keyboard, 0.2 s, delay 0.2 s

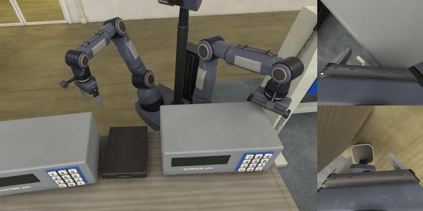R -333 684 708, 0 100 0, -77 0 63, 110. L 379 601 506, 0 100 0, -77 0 63, 110. Camera 680, -1 72 69, 100 1 0

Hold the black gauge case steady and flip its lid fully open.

R> r9 L> r10
